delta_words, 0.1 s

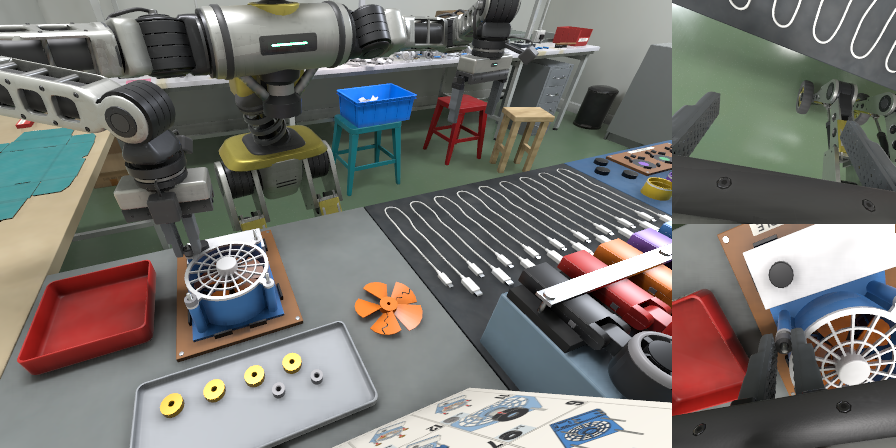R -231 335 385, 0 100 0, 97 0 26, 15. L 318 251 763, 0 100 0, -88 0 -47, 110. Base. Camera 1223, 0 60 80, 100 0 0

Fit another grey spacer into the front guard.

R down 2 close 15 L right 0 B500500500
